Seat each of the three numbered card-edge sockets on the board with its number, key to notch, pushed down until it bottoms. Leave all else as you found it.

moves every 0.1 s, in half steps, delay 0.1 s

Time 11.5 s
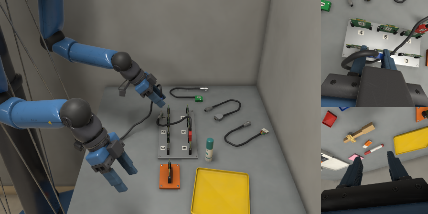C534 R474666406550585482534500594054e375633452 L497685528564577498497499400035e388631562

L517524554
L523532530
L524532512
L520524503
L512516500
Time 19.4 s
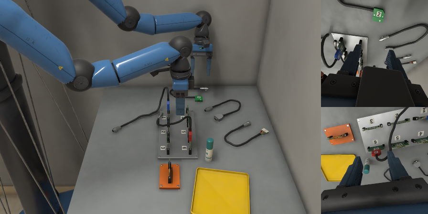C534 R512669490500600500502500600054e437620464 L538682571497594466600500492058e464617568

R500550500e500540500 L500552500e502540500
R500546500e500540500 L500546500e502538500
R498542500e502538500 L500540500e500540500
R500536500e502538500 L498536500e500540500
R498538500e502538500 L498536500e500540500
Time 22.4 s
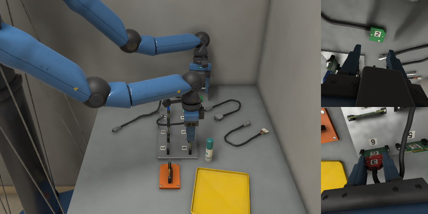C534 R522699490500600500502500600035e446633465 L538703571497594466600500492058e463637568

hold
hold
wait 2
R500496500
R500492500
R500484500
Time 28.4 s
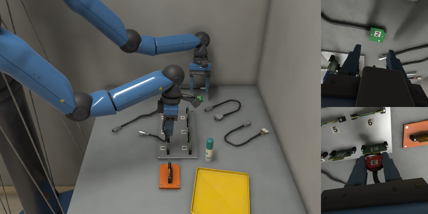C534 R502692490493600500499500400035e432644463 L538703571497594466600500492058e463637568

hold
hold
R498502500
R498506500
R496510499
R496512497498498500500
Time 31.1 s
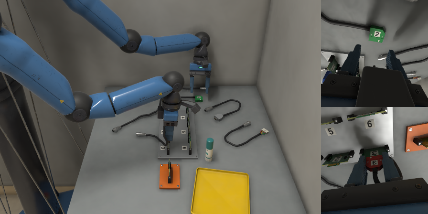C534 R502699490493600500500500400035e431644463 L538703571497594466600500492058e463637568

hold
hold
hold
hold
hold
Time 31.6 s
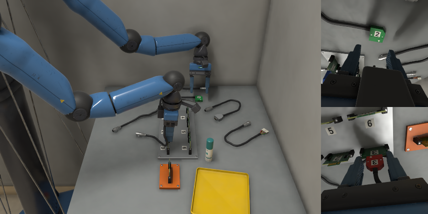C534 R501698490492600500500499400050e431644463 L538703571497594466600500492058e463637568

R500492498500500498500
R502476498501500494500
R504454499502500488500
R504434499503500482500
R502424498506500479500
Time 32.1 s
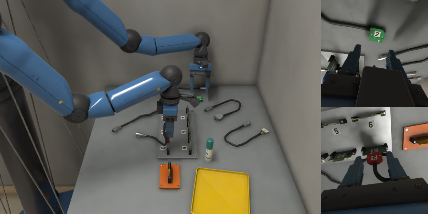C534 R502691490498600501500501400051e430645462 L538704571497594466600500492058e463637568

R503424496506500475500
R500432486505500472500
R496442473505500470500
R493456456503500468500
R488466437501502468500
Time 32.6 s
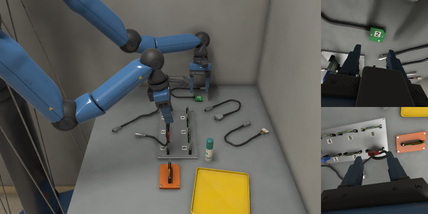C534 R502671484528596506501506400051e418651457 L538703571497594466600500492058e464637568

R484474426499502469500
R483480424499500469500
R487486435498500475500
R491492456499502484500
R496496477499502492500
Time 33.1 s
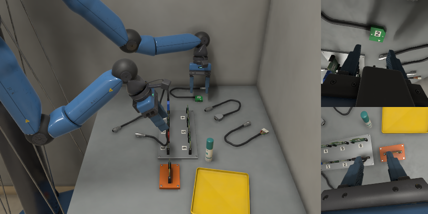C534 R498666467550587506501506400051e404656450 L537703571497594466600500492058e464637568

hold
hold
hold
R498500498
L500504500
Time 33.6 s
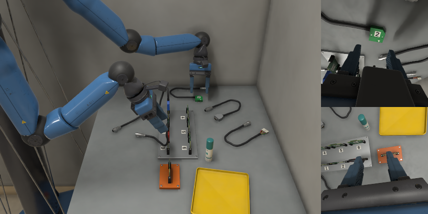C534 R498666465551586505501506400051e401657449 L538703571497594466600500492058e463637568

L500512502
L501524504
L503536507502500498500
L503538507502500498493
L501532504502500500500
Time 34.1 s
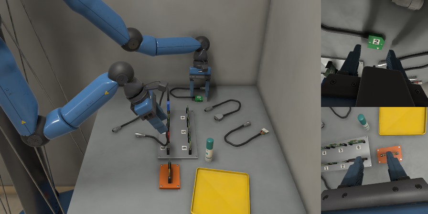C534 R498666465551586505501506400051e401657449 L538711572497594467600500492058e466635569

L500520502
L500510500
L500504500
hold
hold
L500500502500500500460
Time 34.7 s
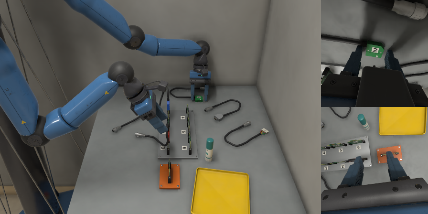C534 R498666465551586505501506400051e401657449 L538714572497594467600500492051e467634569

L500500500500500500460
L500498500500500498460
hold
hold
L500500500500500500464
hold
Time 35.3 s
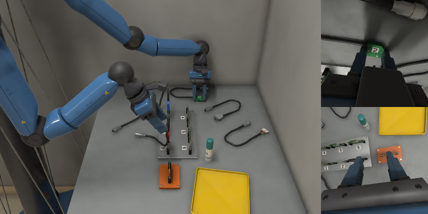C534 R498666465551586505501506400051e401657449 L538714572498595467600500492035e467634569

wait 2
L498490498
L499480494
L500468490
L500462490
L497470491
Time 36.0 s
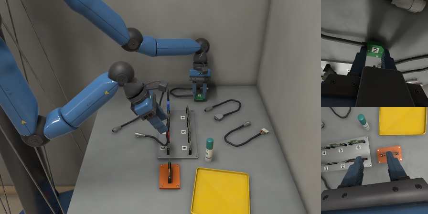C534 R498666465551586505501506400051e401657449 L538709571498595468600499492035e464637568

L499482494
L500490498
hold
hold
hold
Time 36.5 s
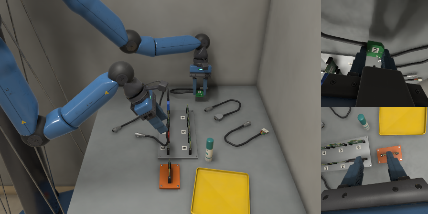C534 R498666465551586505501506400051e401657449 L538705570498595467600500492035e463638567

hold
L497492493505510497500
L496484485511522494500
L492476474520534489500
L491468468525542486500
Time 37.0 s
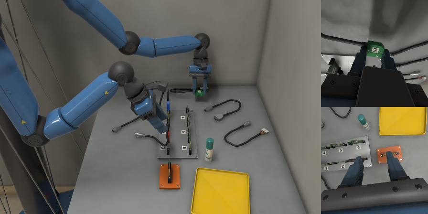C534 R498666465551586505501505400051e401657449 L538703568498596473598497480035e460640563

L492464466525546484500
L492462466527548484500
L492464466529548485500
L494464466529548485500
L492466464529544485500
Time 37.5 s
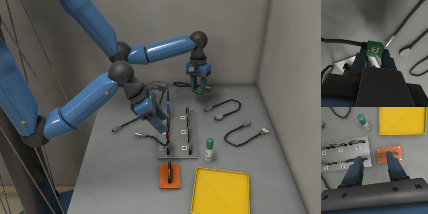C534 R498666465551586505501506400051e401657449 L535693558507600499578494438035e451647553

L487470459528542480500
L480476452527540474500
L473480443526538468500
L468484436522536463500
L465488429517534460500
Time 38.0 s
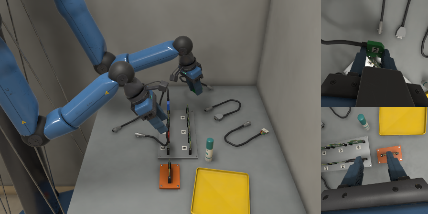C534 R498666465551586505501506400051e401657449 L530686545534592517547499412035e431655547

L462490427515536458500
L462490427513536458500
L461494430511534457500
L458498434509532457500
L453508443507526457500
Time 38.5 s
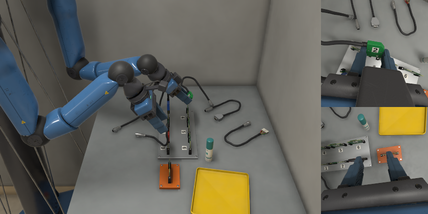C534 R498666465551586505501506400051e401657449 L519683525572569511515499401035e404658554

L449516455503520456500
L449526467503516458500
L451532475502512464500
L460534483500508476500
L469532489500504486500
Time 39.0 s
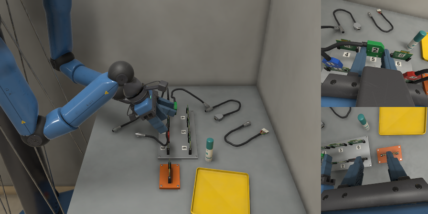C534 R498666465551586505501506400051e401657449 L506689515593537499499500400035e391655567

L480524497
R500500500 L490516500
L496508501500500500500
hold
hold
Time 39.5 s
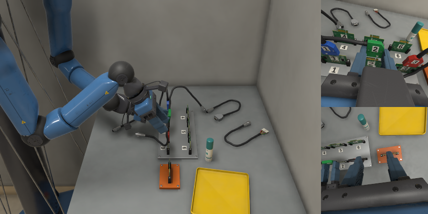C534 R498666465551586505501506400051e401657449 L502694514594533498498501400035e391654568

hold
hold
hold
hold
hold
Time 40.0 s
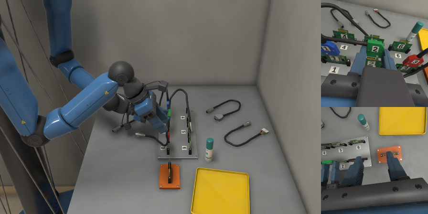C534 R498666465551586505501506400051e401657449 L502694514594534498498501400035e391654568

hold
hold
L498500500500500498500
L498502500501500494500
L500504500500500490500
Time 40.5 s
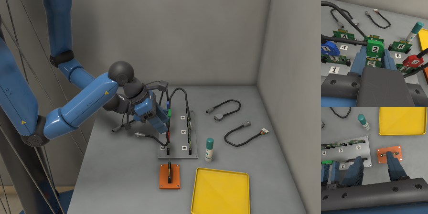C534 R498666465551586505501506400051e401657449 L502694514594533498498501400035e391654568

L500504500500500488500
L498504502500500490500
L498504502499500492500
L500502500501500494500
hold
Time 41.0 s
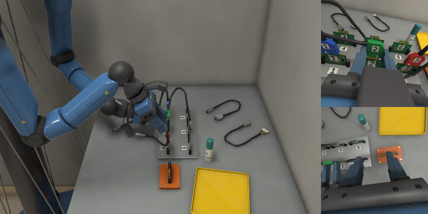C534 R498666465551586505501506400051e401657449 L502696514597524498498501400035e392655568

hold
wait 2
L498500500
L498504500
L500508500500500502500
L500512500499500506500
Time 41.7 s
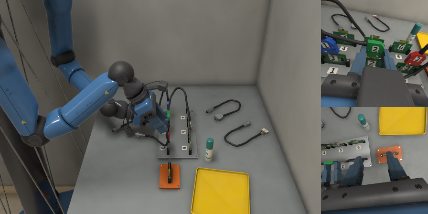C534 R498666465551586505501506400051e401657449 L502696514597524498498501400035e392655568

L500516500499500508500
L500520500498500510500
L500526500500500512500
L498528500500500512500
hold
